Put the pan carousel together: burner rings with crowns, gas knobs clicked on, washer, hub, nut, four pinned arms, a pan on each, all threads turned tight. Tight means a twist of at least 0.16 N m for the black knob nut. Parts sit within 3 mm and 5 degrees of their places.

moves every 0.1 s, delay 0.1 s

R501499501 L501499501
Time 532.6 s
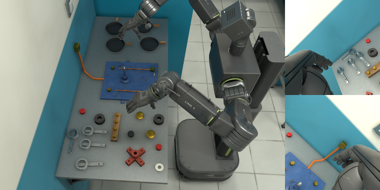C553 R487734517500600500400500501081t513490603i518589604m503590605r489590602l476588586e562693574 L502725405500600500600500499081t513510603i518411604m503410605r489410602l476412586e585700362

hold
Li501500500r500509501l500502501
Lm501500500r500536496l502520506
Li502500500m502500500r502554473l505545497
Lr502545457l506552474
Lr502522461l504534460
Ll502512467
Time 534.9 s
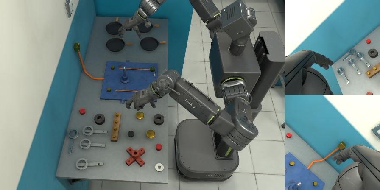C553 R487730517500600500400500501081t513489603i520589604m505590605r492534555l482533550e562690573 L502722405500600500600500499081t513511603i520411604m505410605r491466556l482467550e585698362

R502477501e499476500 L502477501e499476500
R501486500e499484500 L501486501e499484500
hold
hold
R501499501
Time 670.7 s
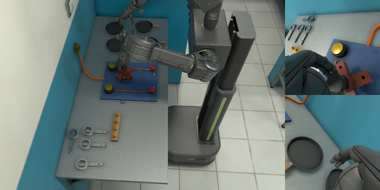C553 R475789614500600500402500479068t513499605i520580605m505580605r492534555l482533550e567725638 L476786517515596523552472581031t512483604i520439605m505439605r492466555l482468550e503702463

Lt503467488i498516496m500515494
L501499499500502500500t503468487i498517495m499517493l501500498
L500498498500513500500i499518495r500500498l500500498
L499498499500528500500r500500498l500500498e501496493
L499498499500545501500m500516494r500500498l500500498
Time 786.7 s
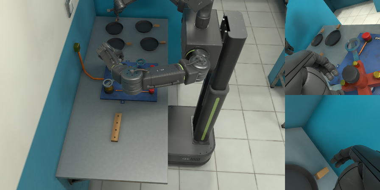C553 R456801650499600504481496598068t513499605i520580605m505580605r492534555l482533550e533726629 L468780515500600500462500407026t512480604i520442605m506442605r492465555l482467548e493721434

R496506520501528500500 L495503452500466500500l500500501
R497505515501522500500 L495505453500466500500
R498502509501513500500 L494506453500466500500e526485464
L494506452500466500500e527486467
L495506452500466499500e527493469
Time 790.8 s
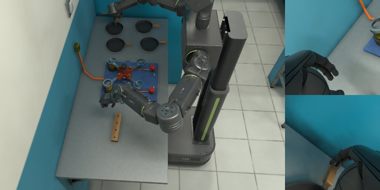C553 R455815656501600505516495599056t513504605i520572605m505572605r492534555l482533550e518738617 L459788450500600500595500469026t512480604i520442605m506442605r492466556l482467549e530721389

Rt500503500i500499500m500498500
Rt500513500i500496500m500495499r500500498l500500498
Rt501524497i499491499m500491498
Rt502528496i499488499m500489497r500500497
R500494499t502528494i499486498m500486496l501500498
R498483498500499500500t502528494i499485498m500485496r500500498
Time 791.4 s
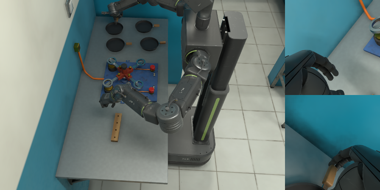C553 R455815656501600505516495599048t513509605i520569606m505569605r492534553l482533549e518738617 L459788450500600500595500469026t512480604i520442605m506442605r492466556l482467549e530721389

R492474491500495500500r500500498l501500498
R484473480500490500500r500500498l500500498
R477474468500485500500
R472476459500481500500r500500498l500500498
R471477454499479500500e492485493
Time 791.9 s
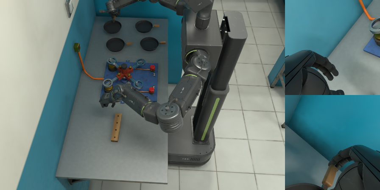C553 R449806651500600506505494600047t513509605i520569605m506569605r492534550l482533546e518733618 L459788450500600500595500469026t512480604i520442605m506442605r492466556l482467549e530721389

R473477451499478500500e493483493
R477477449499477500500r500501498l500501499e493484494
R481476448500477500500e495486495
R486476447499477500500e497486497
R489477445499478500500e497486496
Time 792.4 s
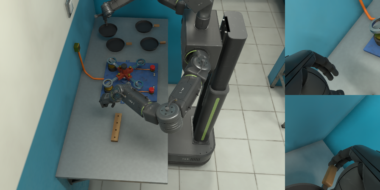C553 R437796629499600506471494596047t513509605i520569605m506569605r492534548l482534544e516726616 L459788450500600500595500469026t512480604i520442605m506442605r492466556l482467549e530721389

R493477444499478500500e497486496
R497478444499478500500r499501499l500501499e498488497
R500480450499480500500e498489497
R502483458499484500500e500490498
R503488471499489500500e498493497
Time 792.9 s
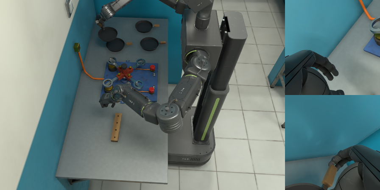C553 R434787604497600505441494581047t513509605i520569605m506569605r491535547l482535543e515720615 L459788450500600500595500469026t512480604i520442605m506442605r492466556l482467549e530721389

R503493485
R502497495
hold
hold
hold
hold
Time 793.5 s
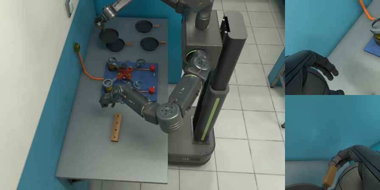C553 R434784597496600504434495575047t513509605i520569605m506569605r491535547l482535543e515718614 L459788450500600500595500469026t512480604i520442605m506442605r492466556l482467549e530721389

R502499501
hold
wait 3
B495506500
B486515500
B476526500
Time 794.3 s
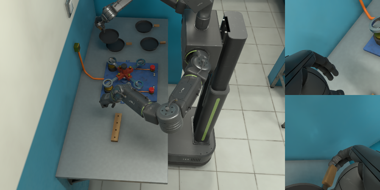C553 R435785596497600504434495575047t513509605i520569605m506569605r491535547l482535543e516718614 L460789449501600500595499469026t512480604i520442605m506442605r492466556l482467549e531721388

B469534500
B463541500
B460543500
B461543500
B464540500
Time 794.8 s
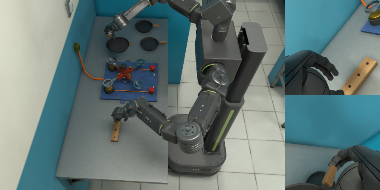C553 R454784574496600504434494575047t513509605i520569605m506569605r491535547l482535543e532718594 L478788426500600501595500469026t512480604i520442605m506442605r492466556l482467549e547721369

B469534500
B477525500
B486515500
hold
hold
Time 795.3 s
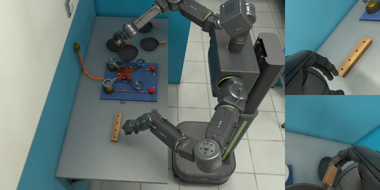C553 R466784559496600504434494575047t513509605i520569605m506569605r491535547l482535543e546718577 L490788411500600501595500469026t512480604i520442605m506442605r492466556l482467549e561721352

hold
hold
hold
hold
hold
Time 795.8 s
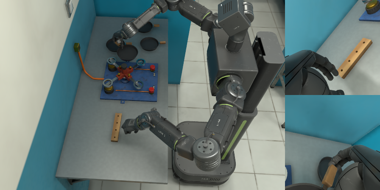C553 R466784560496600504434494575047t513509605i520569605m506569605r491535547l482535543e546718577 L490788412500600500595500469026t512480604i520442605m506442605r492466556l482467549e561721352

hold
hold
hold
hold
R488501498499500499500
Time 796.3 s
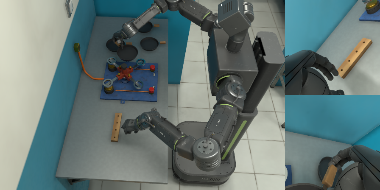C553 R465784560496600504434495575047t513509605i520569605m506569605r491535547l482535543e546718577 L490788412500600500595500469026t512480604i520442605m506442605r492466556l482467549e561721352

R472505497
R457509495499501498500
R449511494499501498500
R450510493499501498500
R458509494499500498500
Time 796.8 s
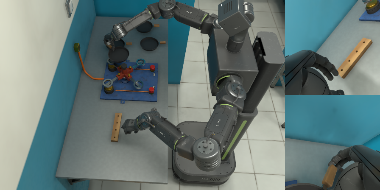C553 R450788558500600503434498575047t513509605i520569605m506569605r491535547l482535543e537723566 L490789412500600500595500469026t512480604i520442605m506442605r492466556l482467549e561721352

R474510496t503528494m499486497r500501500
R490511498
R499508500
hold
hold
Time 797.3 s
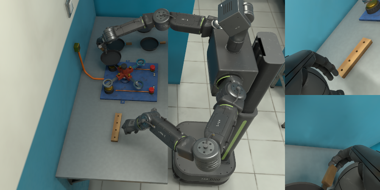C553 R441792557501600502434499575047t514509605i520569605m505568605r491536547l482535543e530731551 L490788412500600500595500469026t512480604i520442605m506442605r492466556l482467549e561721352

hold
R502501500498499501500
R502502500497498501500
R502505501497498501500
R502507501t500528494
R502508501
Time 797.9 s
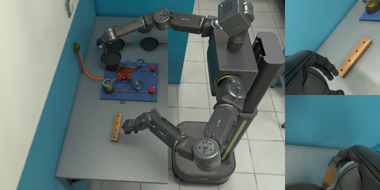C553 R440793556500600500433500574047t514509605i520569605m505568605r491536547l482535543e530732552 L490788412500600500595500469026t512480604i520442605m506442605r492466556l482467549e561721352

R501507500
R501504500
hold
hold
R502500500t501521496i499489498m501490498
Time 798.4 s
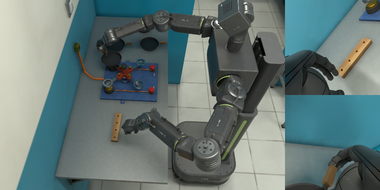C553 R440796557500600499433500574047t513509605i520569605m505569605r491536547l482535543e530734551 L490788412500600500595500469026t512480604i520442605m506442605r492466556l482467549e561721352

Rt500507500i500496500m500496500
Rt500499500i500501500m500501500
Rt500499500i500502500
Rt500499500i500502500m500502500
Rt500499500i500503500m500502500
Rt500495500i500505500m500506500r500499501l500500501
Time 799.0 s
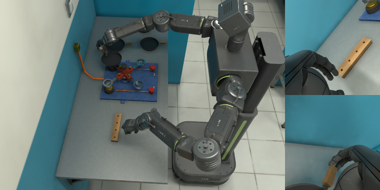C553 R440796557500600499433500574052t513506605i520571605m505570605r491536547l482535543e530734551 L490788412500600500595500469026t512480604i520442605m506442605r492466556l482467549e561721352

Rt500490499i500509500m500510500l500499503
Rt500490499m500507500r500498505
Rt500492499r500499504l501498504
R502498500t500499500l500500503
R503488501500499500500t500502501r500500502
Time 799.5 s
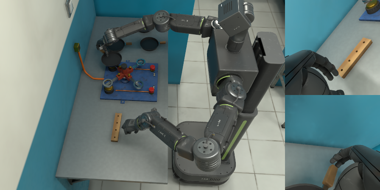C553 R440796557500600499433500574071t513496604i520580605m505579605r492534551l482534546e530734551 L490788412500600500595500469026t512480604i520442605m506442605r492466556l482467549e561721352

R505478504500498500500t500503501l500500501e504485511
R512478512500493500500t500503500r500500502l501500501e509479526
R520487520500487499500
R529499531499480499500t500501500r500500502l500500501
R536508538498474498500r500500502
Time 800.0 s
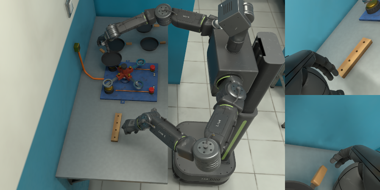C553 R443790560500600500427500568068t513499604i520580605m505579605r492534553l482534549e533727560 L490789412500600501595500469026t512480604i520442605m506442605r492466556l482467549e561722352

R540514542498471498500
R541516543499470498500
R541517543499471498500l501500501
R540516543499471498500
R539516542499471498500
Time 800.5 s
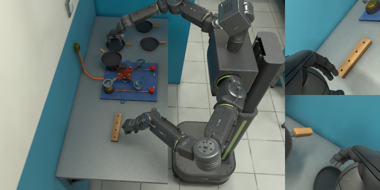C553 R460796577503600499405504532068t513499605i520580605m505579605r492534555l482533550e552728583 L490788412500600500595500469026t512480604i520442605m506442605r492466556l482467549e561722352

R538515541499472498500l500499500
R533513535500476499500
R526510528500481499500
R516505516500488500500
R508502507
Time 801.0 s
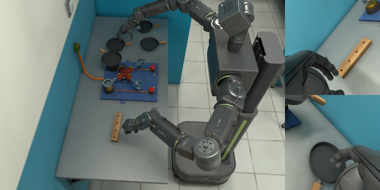C553 R475803594506600500400506493068t513499605i520580605m505579605r492534555l482533550e566733592 L490788412500600500595500469026t512480604i520442605m506442605r492466556l482467549e561722352

hold
hold
hold
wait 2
R501499498
hold
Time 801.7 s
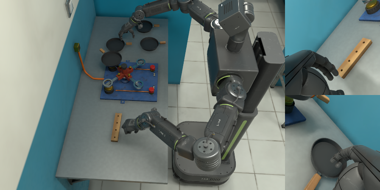C553 R477803596506600500401506488068t513499605i520580605m505579605r492534555l482532550e567734593 L490788412500600500595500469026t512480604i520442605m506442605r492466556l482467549e561722352

hold
hold
R501507497501501499500e495499497
R502514495501503499500e494501497
R502520494501504499500e494505496
R502522495500504500500e493508496
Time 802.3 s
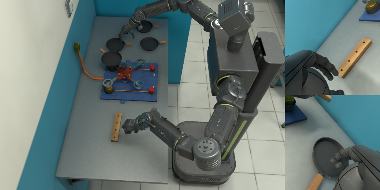C553 R477806595507600501401507490068t513499605i520580605m505579605r492534555l482532550e566734593 L490788412500600500595500469026t512480604i520442605m506442605r492466556l482467549e561722352

R502520497e493506495
R502516498500501500500e493505495
R501509499e496503496
Re498504498
hold
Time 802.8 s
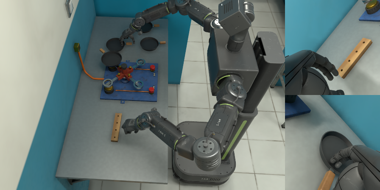C553 R477814594507600500401507493068t513499605i520580605m505579605r492534555l482532550e564736591 L490788412500600500595500469026t512480604i520442605m506442605r492466556l482467549e561721352

hold
hold
Rt500502500i499498500m500497500
Rt500508500i499492500m500492500
Rt500511500i500488500m500488500
Rt500511500i500489500m501488500
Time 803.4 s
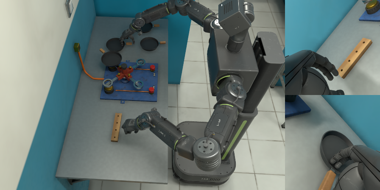C553 R477814594507600500400507493063t513501605i520577605m505576605r492534555l482532550e564736591 L490788412500600500595500469026t512480604i520442605m506442605r492466556l482467549e561721352

Rt500510500i500490500m501499500
Rt500507500i500498500m500498499
Rt501522497i499492499m499491497r500500498l501501498
Rt503535492i499485498m499483496
R501497499t503537490i498482497m499482495r500500497
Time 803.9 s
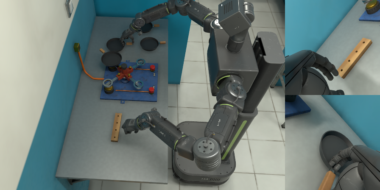C553 R477814594507600500400507493050t513508605i520570605m505570605r492534555l482533549e564736591 L490788412500600500595500469026t512480604i520442605m506442605r492466556l482467549e561721352

R502485498500499500500t503538489i499480497m500480495l500500498
R505472495500497500500r500500498
R511461487500492500500i499479496r500500498l500500498
R517456477500487500500m499479494r500500498l500500498
R522454470500483500500
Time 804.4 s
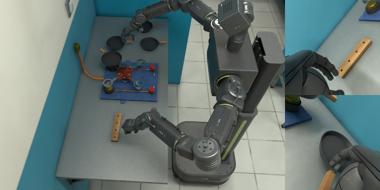C553 R479805591508600501401508487048t513509605i520570605m506570605r492534551l482533546e567733593 L490788412500600500595500469026t512480604i520442605m506442605r492466556l482467549e561721352

R524455467500480500500r500500498l500501498
R526460465500479500500
R527467463499477500500
R530477460499475500500t504538489i499480497r500501498l500501498
R532484457499474500500
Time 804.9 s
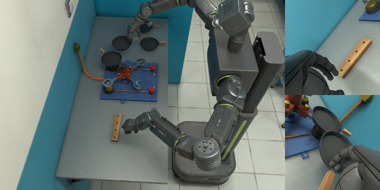C553 R490788577507600504410508458048t513509605i520570605m506570605r492534549l482534544e578728598 L490788412500600500595500469026t512480604i520442605m506442605r492466556l482467549e561721352

R530490461499476500500
R525492468499481500500
R516495480499488500500
Rr500501499
hold
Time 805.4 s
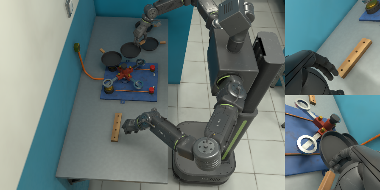C553 R500784563505600506426508434048t513509605i520570605m506570605r492535547l482535543e584727600 L490788412500600500595500469026t512480604i520442605m506442605r492466556l482467549e561721352

hold
R501499500499500500500
hold
hold
R509501493
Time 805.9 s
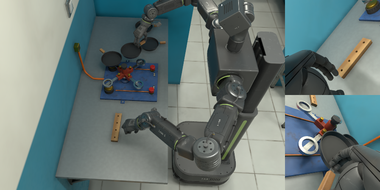C553 R501784563506600505426508433048t513509605i520570605m506570605r492536547l482535542e584727600 L490788412500600500595500469026t512480604i520442605m506442605r492466556l482467549e561721352

R519504485499501502500
R529506478499502503500
R535507475499503503500
R534507475499503502500
R529507479499502502500
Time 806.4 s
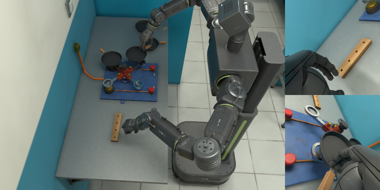C553 R510787555503600504424505435048t513509605i520570605m506570605r492536547l482535542e590728601 L490788412500600500595500469026t512480604i520442605m506442605r492466556l482467549e561721352

R518509486499501501500
R509510493
R503508498
hold
R501500500
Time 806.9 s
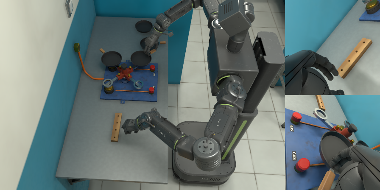C553 R516791551502600504423504436048t514509605i520570605m506570605r492536547l482535542e595729602 L490788412500600500595500469026t512480604i520442605m506442605r492466556l482467549e561721352

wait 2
R501500500
R501501500
R501504500500501501500
R502506500
R502506500
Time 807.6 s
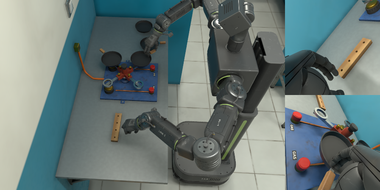C553 R516792551502600504423504436048t514509605i520570605m506570605r492536547l482535542e595729602 L490788412500600500595500469026t512480604i520442605m506442605r492466556l482467549e561721352

R501504500500500500500
R498501503500498500500
R495500506500495500500
R493499508500494500500
R493499508500494500500
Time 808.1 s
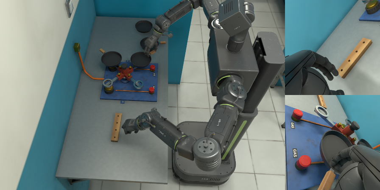C553 R516794552502600504424504435048t513509605i520570605m506570605r492536547l482535542e594729601 L490788412500600500595500469026t512480604i520442605m506442605r492466556l482467549e561721352

R495499506
R499500503
R503500498501502500500
R506500494501504500500
R506501494
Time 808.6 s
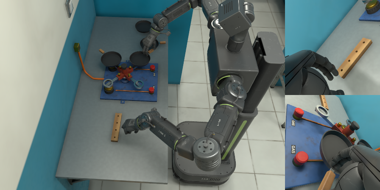C553 R514794554502600504428504431048t513509605i520570605m506570605r492536547l482535542e593729601 L490788412500600500595500469026t512480604i520442605m506442605r492466556l482467549e561721352

R504503497500502500500
R502503499
hold
hold
hold
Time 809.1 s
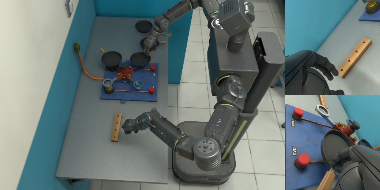C553 R515795553502600504425504434048t514509605i520570605m506569605r492536547l482535542e593730601 L490788412500600500595500469026t512480604i520442605m506442605r492466556l482467549e561721352

R497490502m498480495r499501500
R492480506
R479476515501500499500e488493499
R469477522502500499500e479492497 Le498497502
R466481524
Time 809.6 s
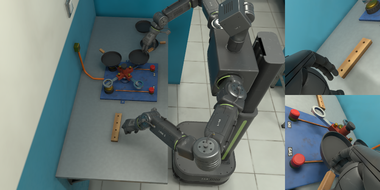C553 R512790555503600504425505434048t514509605i520570605m505569606r491536547l482535542e592729601 L490788412500600500595500469026t512480604i520442605m506442605r492466556l482467549e561721352

R471485520501500499500
R482490513
hold
hold
hold
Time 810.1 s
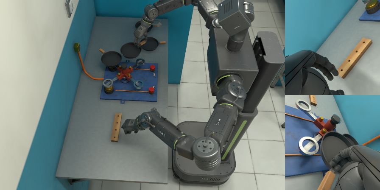C553 R501784563505600506425507434048t514509605i520570605m504569606r491536547l482535542e584727600 L490788412500600500595500469026t512480604i520442605m506442605r492466556l482467549e561721352

R501499499500500501500
R502500498
R509501493500499502500
R518503487t501538489
R527506481499498502500
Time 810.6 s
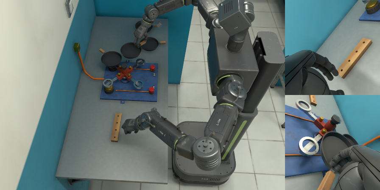C553 R501785562504600506426507433048t514509605i520570605m504569606r491536547l482535542e585727600 L490788412500600500595500469026t512480604i520442605m506442605r492466556l482467549e561721352

R533508478499498502500
R532508478499498502500
R527507480499498502500
R517508487
R509510494
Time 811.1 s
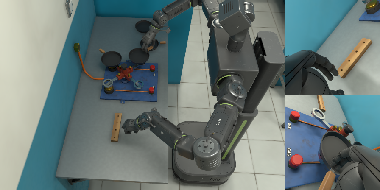C553 R513788553501600506427504431048t513509605i520570605m504570606r491536547l482535542e593728601 L490788412500600500595500469026t512480604i520442605m506442605r492466556l482467549e561721352

R503508498
hold
hold
hold
R501499500499502501500
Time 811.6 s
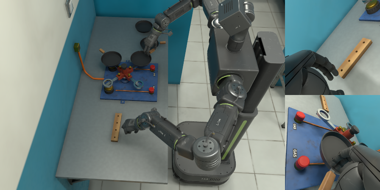C553 R515791552501600505428504431048t513509605i520570605m504570606r491536547l482535542e594728601 L490788412500600500595500469026t512480604i520442605m506442605r492466556l482467549e561721352

R501501500499503501500
R501504500
R501506500
R500506500
R500504501
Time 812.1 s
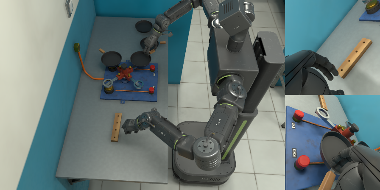C553 R515793552500600504426503433048t513509605i520570605m504570606r491536547l482535542e594729601 L490788412500600500595500469026t512480604i520442605m506442605r492466556l482467549e561721352

R500503500
R501503500
hold
R501501500
hold
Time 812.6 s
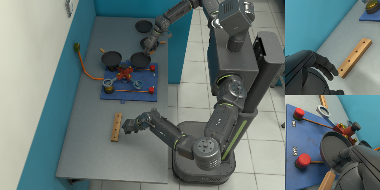C553 R515795552500600504426503433048t513509605i520570605m504570606r491536547l482535542e593729601 L490788412500600500595500469026t512480604i520442605m506442605r492466556l482467549e561721352

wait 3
Rt502528494i500486498m500486496
Rt500508500i500496500m500496500
Rt500499500i500501500m500501500
Rt500499500i500502500
Rt500499500i500502500m500502500
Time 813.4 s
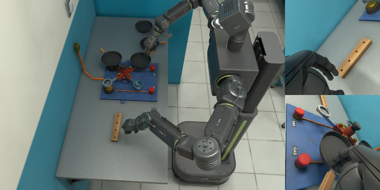C553 R515795552500600504426503433052t512506605i520571605m505571606r491536547l482535542e593729601 L490788412500600500595500469026t512480604i520442605m506442605r492466556l482467549e561721352

Rt500499500i500502500m500502500
Rt500494499i500506500m500506500r500500501l500500501
Rt500490499i500511500m500510499r500499504l500499503
Rt500493500i500508500m500507500r501497504l501498505
Rt500497500i500503499m500503499r500499504l500499503
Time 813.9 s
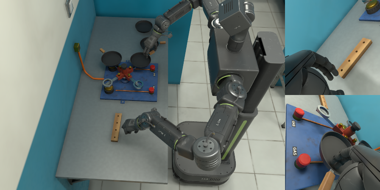C553 R515795552500600504426503433068t512499604i520580606m505579606r491535549l481535544e593729601 L490788412500600500595500469026t512480604i520442605m506442605r492466556l482467549e561721352

R501497500i500498500l501498503
R502488502500501500500t500501500i500498500r500500502l501499502
R502479508500502500500t500501500l501499502
R504480520500505500500r500500502
R505487534500507499500r500500502l500500501
